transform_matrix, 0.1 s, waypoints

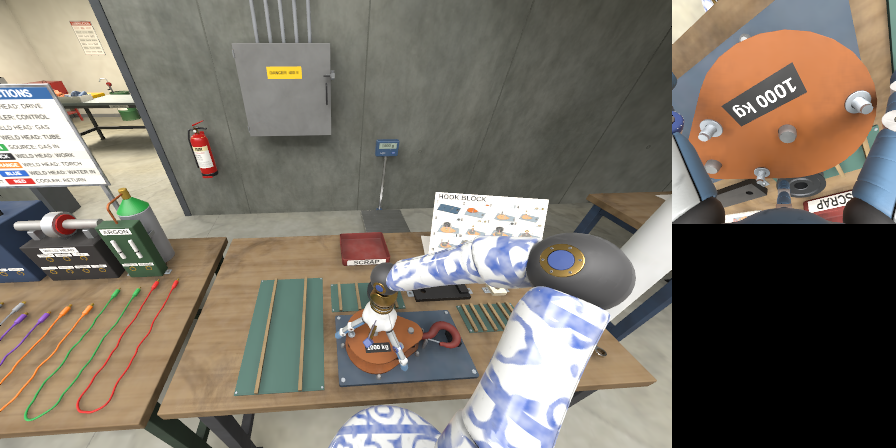R 405 32 50, 0 0 -100, 84 54 0, 142, tips 0 -109 127, 96 55 129, -95 55 129. Base. Camera 27 151 743, 80 0 -60, -1 -100 0
matrix: -0.544 0.839 -0.002 0.405 0.839 0.544 0.001 0.032 0.002 -0.001 -1.000 0.050; gripper: 0.142; thumb: 0.000 -0.109 0.127; index: 0.096 0.055 0.129; middle: -0.095 0.055 0.129
base: 0.000 0.000 0.000

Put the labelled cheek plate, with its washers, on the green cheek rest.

matrix: -0.544 0.839 0.001 0.406 0.839 0.544 0.001 0.032 0.000 0.001 -1.000 0.036; thumb: 0.000 -0.110 0.127
